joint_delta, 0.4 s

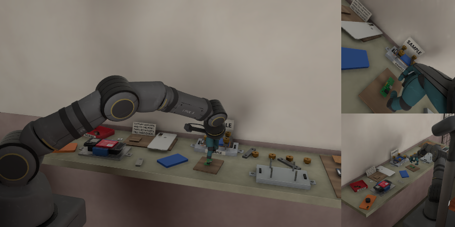R joints 65 54 25 62 12 44 -54, 498 -397 41, 1 5 -100, 100 -10 1, 18, tips 13 18 91, 14 61 92, 6 36 62. Torso joints 538. Base. Camera -526 -501 512, 93 23 -30, 24 -97 2

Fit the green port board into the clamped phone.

R507513508510501489475500t501500500i500500500m500500499 B500500500
